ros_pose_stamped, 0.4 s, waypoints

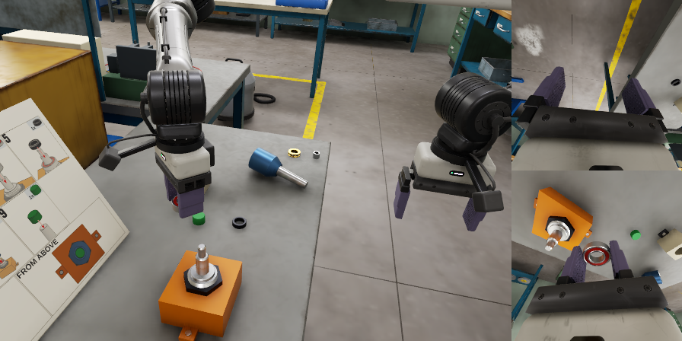R 508 -422 953, 0 0 -100, -71 -71 0, 41. L 447 -35 968, 0 0 -100, 0 -100 0, 94. Camera 960 -215 1319, -83 -17 -53, -23 97 4
right_pose: {position: {x: 0.5082, y: -0.4219, z: 0.9526}, orientation: {x: -0.924, y: 0.383, z: 0.002, w: 0.001}}
right_gripper: {position: 0.0406}
left_pose: {position: {x: 0.4474, y: -0.0348, z: 0.9681}, orientation: {x: -1.000, y: 0.000, z: 0.000, w: 0.000}}
left_gripper: {position: 0.0940}

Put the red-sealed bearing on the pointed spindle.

right_pose: {position: {x: 0.5703, y: -0.3727, z: 0.9537}, orientation: {x: -0.924, y: 0.383, z: 0.000, w: 0.001}}
right_gripper: {position: 0.0311}
left_pose: {position: {x: 0.4474, y: -0.0349, z: 0.9682}, orientation: {x: -1.000, y: 0.000, z: 0.000, w: 0.000}}
